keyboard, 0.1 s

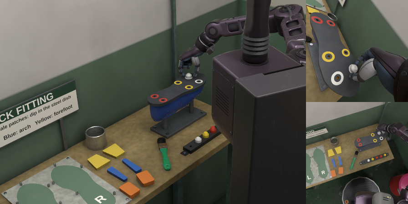R 95 798 1557, 1 100 0, -97 0 24, 18, tips 13 18 104, 13 60 105, 6 37 62, -8 34 55, -18 33 50. Base. Camera 959, -2 50 86, 100 5 0

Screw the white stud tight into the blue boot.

> w1 q9
